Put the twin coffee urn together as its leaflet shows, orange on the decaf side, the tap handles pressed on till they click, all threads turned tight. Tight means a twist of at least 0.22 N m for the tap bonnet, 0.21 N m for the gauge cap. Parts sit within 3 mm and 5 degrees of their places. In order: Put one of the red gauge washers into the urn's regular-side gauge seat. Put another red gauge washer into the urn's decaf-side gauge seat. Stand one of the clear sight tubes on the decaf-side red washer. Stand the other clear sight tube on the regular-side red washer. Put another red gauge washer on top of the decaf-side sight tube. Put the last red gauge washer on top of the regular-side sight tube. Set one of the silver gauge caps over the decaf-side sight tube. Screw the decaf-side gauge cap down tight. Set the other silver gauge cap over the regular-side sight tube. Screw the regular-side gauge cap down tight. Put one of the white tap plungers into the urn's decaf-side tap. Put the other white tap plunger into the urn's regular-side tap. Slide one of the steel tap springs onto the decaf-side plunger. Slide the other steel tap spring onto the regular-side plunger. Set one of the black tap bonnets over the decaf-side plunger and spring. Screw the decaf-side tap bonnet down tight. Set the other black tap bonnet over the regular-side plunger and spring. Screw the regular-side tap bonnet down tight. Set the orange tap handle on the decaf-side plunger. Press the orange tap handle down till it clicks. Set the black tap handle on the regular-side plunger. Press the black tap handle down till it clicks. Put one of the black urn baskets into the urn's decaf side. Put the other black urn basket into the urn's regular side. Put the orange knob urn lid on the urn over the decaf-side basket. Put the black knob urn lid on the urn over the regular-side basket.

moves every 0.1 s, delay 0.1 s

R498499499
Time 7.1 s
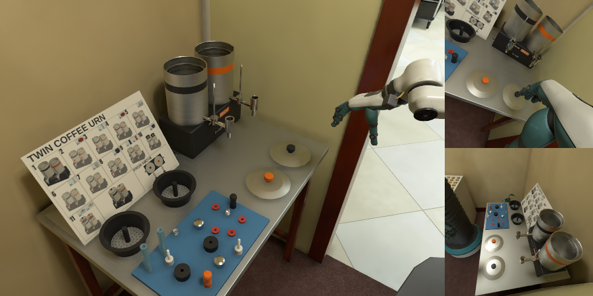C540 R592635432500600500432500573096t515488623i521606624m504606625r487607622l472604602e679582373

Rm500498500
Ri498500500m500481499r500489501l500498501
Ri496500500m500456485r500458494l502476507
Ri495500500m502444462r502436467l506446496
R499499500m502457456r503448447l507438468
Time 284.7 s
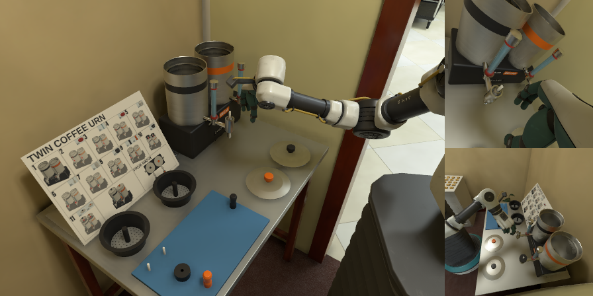C540 R523649472500600501470500595052t515514624i524580625m506580625r490540566l479540559e605629435

R480513459499464500500
R479514459499465501500
R478515460500465501500
R477516460500465501500
R476517459500464501500
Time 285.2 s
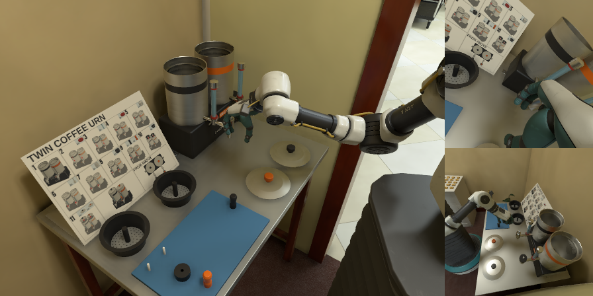C540 R513656452501600500422500562052t515514624i524580625m506580625r490540566l479540559e607635427

R476518457499464500500
R474518455500465500500
R471520451500466500500
R469522447500466501500
R469522446499472501500
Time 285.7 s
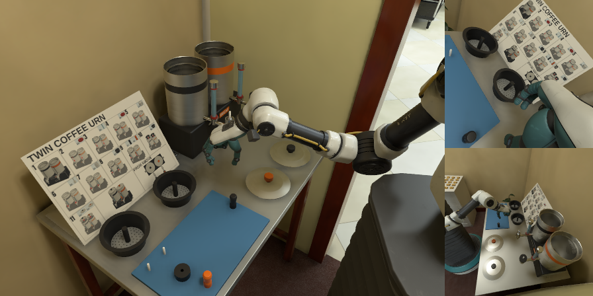C540 R501665432501600501400500508052t515514624i524580625m506580625r490540566l479540559e599641413

R471521447500480500500
R477516458500490500500
R484511470
R492505484
hold
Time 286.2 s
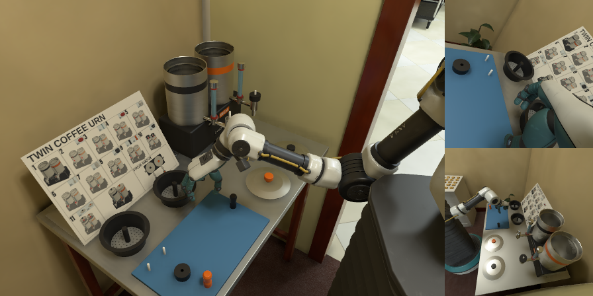C540 R488675410500600500402500478052t515514624i524580625m506580625r490540566l479540559e585643394

hold
hold
hold
hold
B498506506
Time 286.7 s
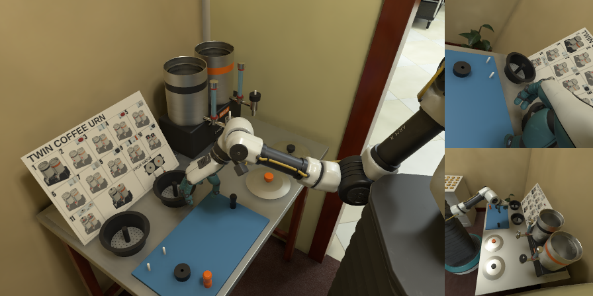C540 R488676408500600500402500478052t515514624i524580625m506580625r490540566l479540559e585643393

B495515516
B493521522
B494518519
hold
hold
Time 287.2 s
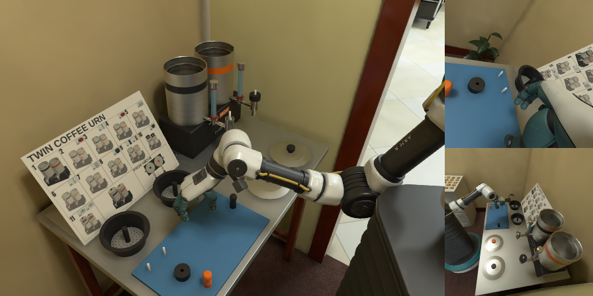C540 R486675392500600500404500473052t515514624i524580625m506580625r490540566l479540559e583644383

hold
hold
hold
hold
R499500488501498500500
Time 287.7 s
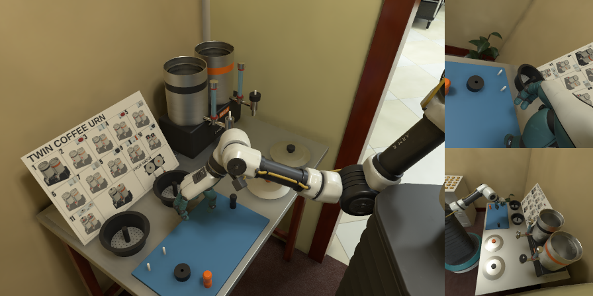C540 R485676395500600500404500473052t515514624i524580625m506580625r490540566l479540559e583643384

R496504483500495500500
R492509473500487500500
R488511465500479500500
R487513458500473500500
R486514456500470500500
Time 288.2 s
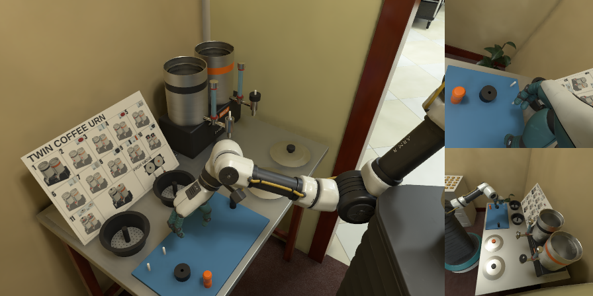C540 R482680383500600500411500454052t515514624i524580625m506580625r490540566l479540559e579642378

R487517457500471500500
R488519461500475501500
R493520472500484501500
R497518485500492500500
R500511494
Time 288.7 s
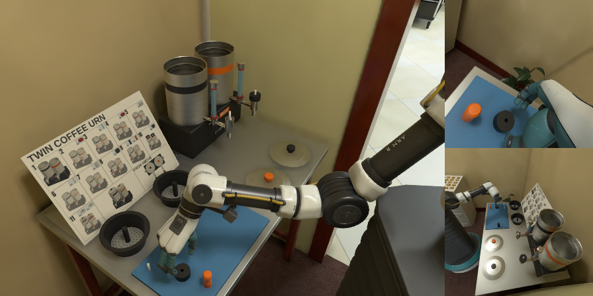C540 R476689366500600501435501424052t515514624i524580625m506580625r490540566l479540559e567636371

hold
hold
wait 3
R500498500
hold
hold
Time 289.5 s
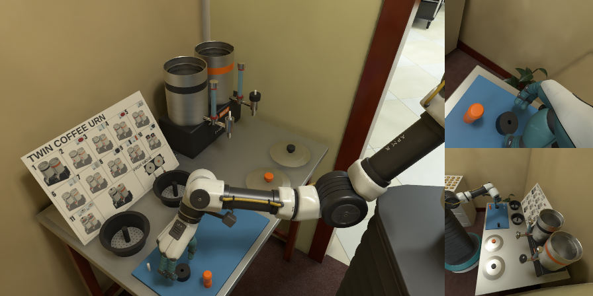C540 R476692365501600500436501423052t515514624i524580625m506580625r490540566l479540559e566635371

hold
R501507500
R501514500
R501519500
R500517499
